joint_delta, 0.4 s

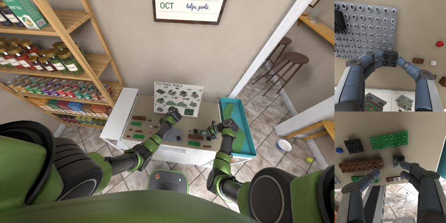R joints 19 2 90 40 -102 78, 460 -278 76, 0 1 -100, -4 -100 -1, 45, tips 0 -32 145, 12 31 147, -12 30 147. L joints -27 14 73 -36 -105 -65, 496 77 60, 1 0 -100, -2 100 0, 25, tips 0 21 144, 12 -22 146, -12 -22 146. Torso joints 804. Base. Camera 103 7 946, 54 7 -84, 13 -99 0

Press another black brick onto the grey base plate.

R529519449487508456499t500500500i500500500m500500500 L469525443519501548485t500478491i500519493m500519493 B500500500
